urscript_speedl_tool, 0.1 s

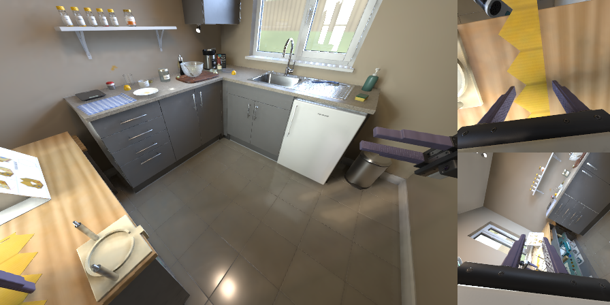R 345 210 300, -91 0 41, 14 94 31, 42. L -581 553 46, 0 100 0, -65 0 -76, 92. Base. Camera 585, 0 64 77, 100 0 0

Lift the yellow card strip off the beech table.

speedl(in_tool([0.000, 0.000, 0.000, 0.00, 0.00, 0.00]), a=5) # right
rq_move(171) # right
speedl(in_tool([0.005, 0.008, 0.023, 0.00, 0.00, 0.00]), a=5) # left
rq_move(72) # left
set_base([0.000, 0.000, 0.00])
